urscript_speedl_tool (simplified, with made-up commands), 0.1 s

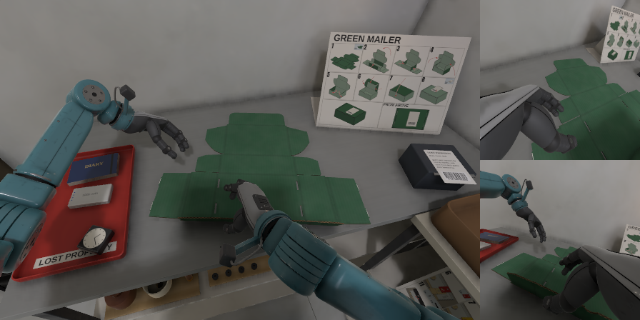R -24 440 248, -49 84 22, 3 -23 97, 65, tips 15 13 124, 21 102 125, 5 84 126. L -163 428 424, 64 63 -44, -19 -43 -88, 51, tips 15 -14 125, 21 -80 126, 5 -80 125. Base. Head 0 48. Camera 1349, 0 74 67, 100 0 0

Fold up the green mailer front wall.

right: speedl(in_tool([-0.016, -0.002, 0.029, -0.03, 0.00, -0.02]), a=5)
right: rq_move(95)
right: set_thumb([0.000, 0.000, 0.000])
right: set_index([0.000, 0.000, 0.000])
right: set_middle([0.000, -0.015, 0.000])
left: speedl(in_tool([-0.012, -0.041, -0.021, 0.08, 0.72, -0.89]), a=5)
left: rq_move(119)
left: set_thumb([0.000, 0.000, 0.000])
left: set_index([0.000, 0.000, 0.000])
left: set_middle([0.000, 0.000, 0.000])
set_base([0.000, 0.000, 0.00])
set_head([0.00, 0.00])
